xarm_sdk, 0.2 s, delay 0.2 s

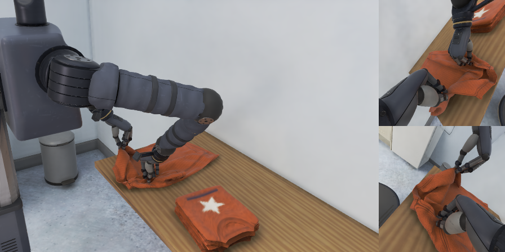R 389 -11 18, 0 0 -100, 6 100 0, 0, tips 15 38 125, 22 51 126, 4 50 125, -13 47 121, -28 49 109. L 362 142 99, 1 0 -100, -89 46 -1, 0, tips 15 -38 126, 21 -51 126, 4 -47 125, -13 -47 121, -28 -49 109. Base. Camera -174 -947 769, 57 70 -43, 79 -60 6
right.set_servo_cartesian([389.1, -11.1, 18.2, -180.0, 0.0, 176.5])
right.set_gripper_position(0)
right.move_thumb(14.8, 38.0, 124.9)
right.move_index(21.6, 50.9, 125.8)
right.move_middle(4.0, 50.4, 125.4)
right.move_ring(-12.9, 47.3, 121.2)
right.move_little(-27.7, 48.7, 109.4)
left.set_servo_cartesian([362.2, 141.9, 98.7, -179.7, 0.0, -117.6])
left.set_gripper_position(0)
left.move_thumb(15.3, -38.1, 125.7)
left.move_index(21.3, -50.7, 125.8)
left.move_middle(3.8, -46.8, 125.0)
left.move_ring(-12.9, -47.0, 121.2)
left.move_little(-28.0, -49.2, 109.3)
base.move(0.0, 0.0, 0.0)

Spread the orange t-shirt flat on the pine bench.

right.set_servo_cartesian([388.4, -12.9, 29.1, -180.0, 0.0, 174.2])
right.set_gripper_position(3)
right.move_thumb(19.8, 73.5, 107.1)
right.move_index(18.8, 30.2, 115.6)
right.move_middle(4.7, 41.9, 120.7)
right.move_ring(-12.9, 47.6, 121.2)
right.move_little(-27.5, 49.5, 109.3)
left.set_servo_cartesian([362.3, 142.0, 99.6, -179.7, 0.0, -117.6])
left.move_thumb(18.8, -75.5, 106.9)
left.move_index(18.8, -29.6, 116.0)
left.move_middle(4.6, -38.9, 119.7)
left.move_ring(-12.8, -46.8, 121.1)
left.move_little(-27.8, -49.7, 109.3)
base.move(-0.2, 0.0, 0.0)
